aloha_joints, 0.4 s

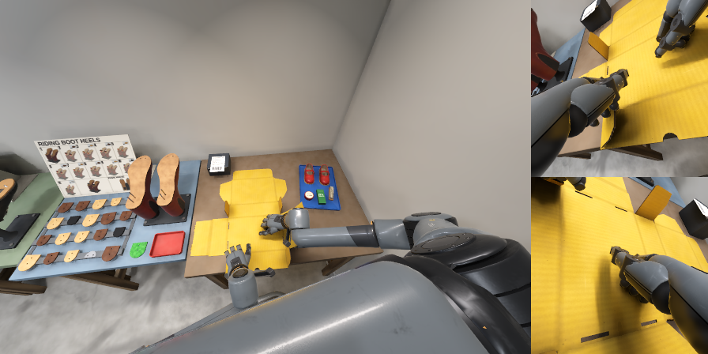R joints 15 51 -72 98 14 -31 36, 396 -161 6, -11 -10 -99, 76 63 -15, 0, tips 67 95 80, 27 81 105, 6 82 108, -16 79 106. L joints 4 28 -81 101 -27 -78 99, 296 16 46, -5 0 -100, -98 -17 5, 0, tips 67 -95 79, 27 -81 105, 6 -85 111, -16 -79 106. Torso joints 837. Base. Head -17 52. Camera 117 -25 805, 60 -18 -78, -30 -95 0
[0.071, 0.490, -1.414, 1.767, -0.464, -1.357, 1.734, 0.00, 0.067, -0.095, 0.079, 0.027, -0.081, 0.105, 0.006, -0.085, 0.111, -0.016, -0.079, 0.106, 0.265, 0.897, -1.264, 1.706, 0.250, -0.535, 0.634, 0.00, 0.067, 0.095, 0.080, 0.027, 0.081, 0.105, 0.006, 0.082, 0.108, -0.016, 0.079, 0.106, 0.837, 0.000, 0.000, 0.000, -0.301, 0.902]

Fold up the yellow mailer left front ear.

[0.199, 0.866, -1.432, 2.161, -0.206, -1.176, 1.335, 0.00, 0.067, -0.095, 0.079, 0.028, -0.081, 0.105, 0.006, -0.085, 0.111, -0.016, -0.079, 0.106, 0.307, 0.877, -1.304, 1.667, 0.323, -0.550, 0.607, 0.00, 0.067, 0.095, 0.080, 0.027, 0.081, 0.104, 0.006, 0.103, 0.115, -0.015, 0.079, 0.105, 0.835, 0.000, 0.000, 0.000, -0.298, 0.900]
